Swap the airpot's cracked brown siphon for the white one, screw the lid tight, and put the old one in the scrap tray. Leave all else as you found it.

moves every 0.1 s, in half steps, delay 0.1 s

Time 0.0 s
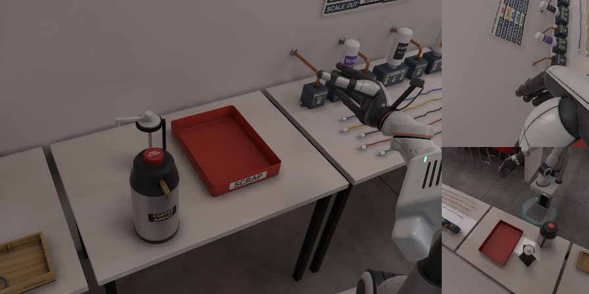C543 R588659501419490557551535579136t521485675i530648677m506649678r482650673l460647646e608649336

hold
Ri499500500m500497500
Ri497500500m500473498r500485502l500497502
Ri494500500m501438479r501441491l502469509
Ri493500499m502424446r502417458l509424494
Rm503447440r503432425l510415454
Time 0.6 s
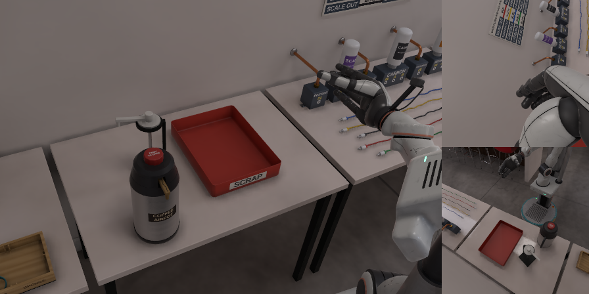C543 R588659501419490557551535579126t521485675i527648677m506615673r482624674l461637651e608649336

Rm502479459r502470436l506448436
Rl501487452
Rm500499491r501500492l500501482
Rm500500493r501500497l501500497
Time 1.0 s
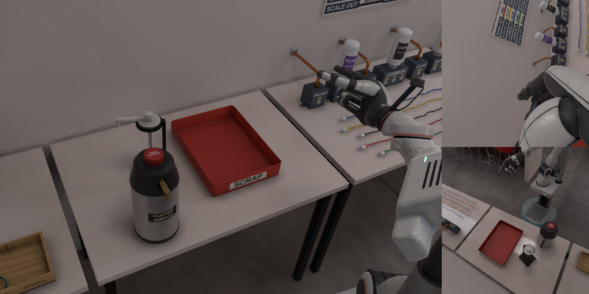C543 R588659501419490557551535579097t521484675i522643678m509562612r485557597l469554593e608649336

Rr500501498l501500497 B504502500
Rl501500497 B515506500
B530511500
Rl501501498 B543516500
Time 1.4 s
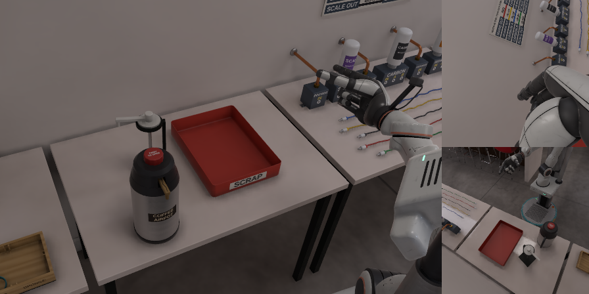C543 R587658502419489557551535579097t521484675i522643678m509562605r486557594l470554587e606649338

B550520500
Rl500501499 B552521499
B550520499
B542516500
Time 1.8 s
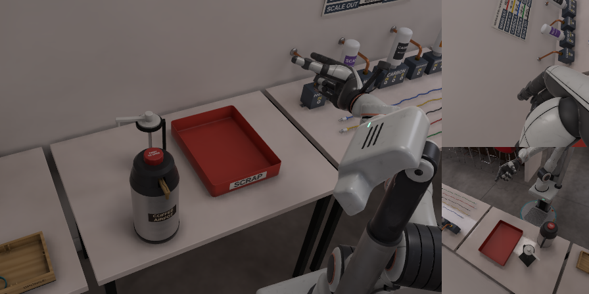C543 R571659519419490557551535579097t521484675i522643678m509562605r486557593l470555585e592649354

R503498498 B531512500
B517507500
hold
hold
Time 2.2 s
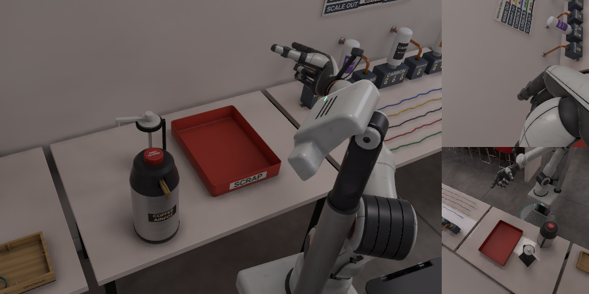C543 R560659531419490557551535579097t521484675i522643678m509562605r486557593l470555585e581649365

hold
hold
hold
hold
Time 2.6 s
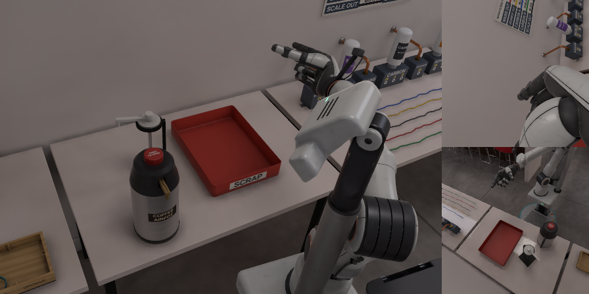C543 R561659530419490557551535579097t521484675i522643678m509562605r486557593l470555585e581649365

hold
R496500500500498493500t500505501i500496500
R486500500501494483500t500511501i500491500
R473502498502488470500t500514501i500492499
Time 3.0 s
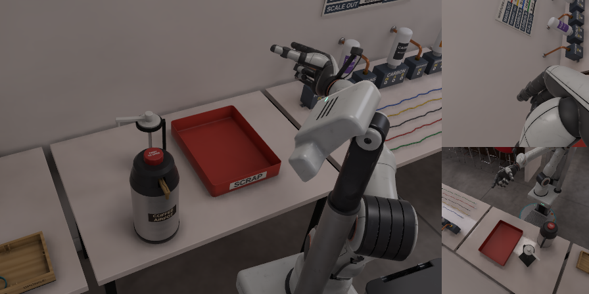C543 R560659530418493556551533579091t522488676i522638679m509562605r486557593l470555585e582649365

R460504497504482457500t500513500i500494498
R445506495502474444500t500512500i500493499
R431508492502468437500t500513500i500488500
R426512488499464436500t500513500i500487500
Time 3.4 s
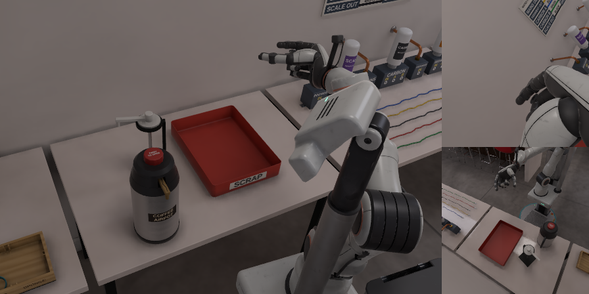C543 R550662529412522543546513588069t522505677i522628678m509562605r486557593l470555585e584647368

R426514485497462440500t500511500i500494500
R426514481493462445500t500506500i500493500m500500499r500500499l501500499
R424516478490464447500t500499500i500497500m500499500r500500501
R422518474483468451500t499500500r500500501
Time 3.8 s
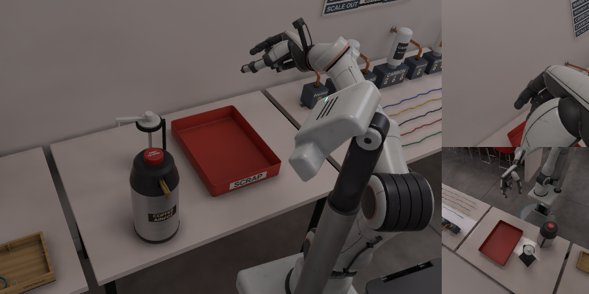C543 R534667524423561518523500597051t522517677i522616678m509562605r486557593l470555585e589644376

R420520471476474459500t500512499i500489499m500500498r500500498l500500498
R415522467469486463500t500502500i500499500m500501500r500499500l500500501
R407524462464496466500t500499500r500500501l500500501
R404526457462508470500
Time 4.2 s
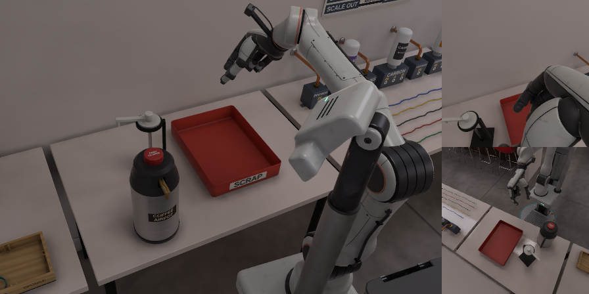C543 R517673515444583495512514598044t521522676i522611678m509562604r486557593l470555584e593640391

R402530451460522471500m500500501
R402536444463532472500
R402542439469538470500
R408544438480540465500
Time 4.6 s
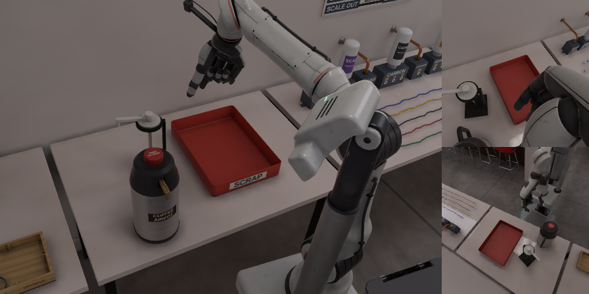C543 R497680504460590481536534587048t521518676i522614678m509562606r486557594l470555585e584639410

R411546436490540462500
R416544435500532460500
R417544437510524460500
R422548441517512463500
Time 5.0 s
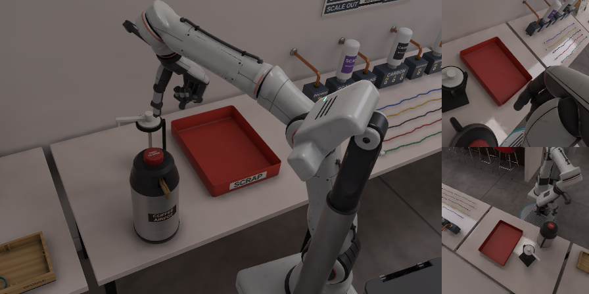C543 R479689491482598488568521571049t521518676i522614678m509562606r486557594l470555585e562644422

R435556451518502469500
R466562472511498481500
R492564491
R506556501
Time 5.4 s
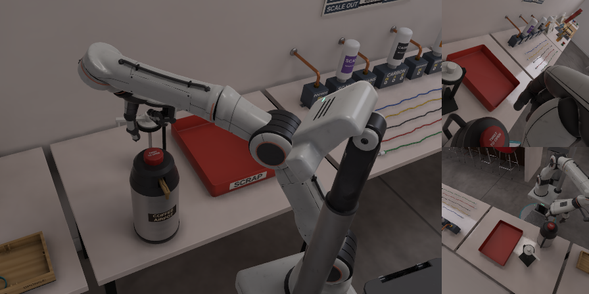C543 R468701483501600501572499569049t521518676i522614678m509562606r486557594l470555585e544652422

R507542500
R504522500
hold
hold
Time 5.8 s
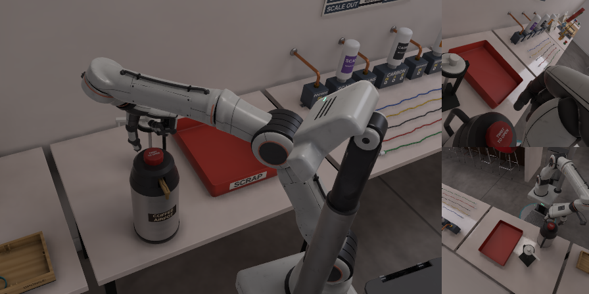C543 R468709483500600500572500570049t521518676i522614678m509562606r486557594l470555585e544651422

hold
hold
R506498498
R506496498
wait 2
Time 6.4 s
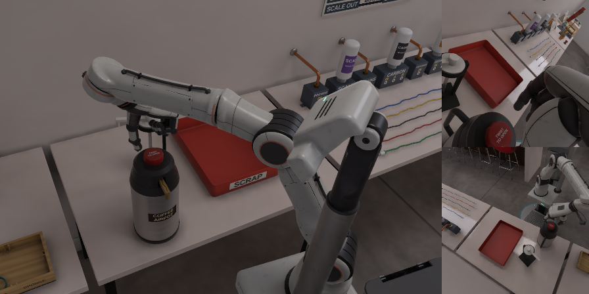C543 R468709483500600500572500570049t521518676i522614678m509562606r486557594l470555585e545651422

hold
R502518499t500506500i499495500
R501536497
R501546497i500495500
R502542496t500504500i500495500
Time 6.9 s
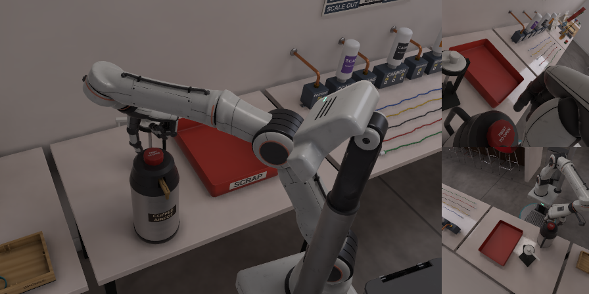C543 R468713483500600499572500570043t521523677i521610678m509562606r486557594l470555585e545651422

R503536498t500504500i500495500
R503528498t500504500i500495500
Rt500504500i500495500
R502502499t500504500i500495500
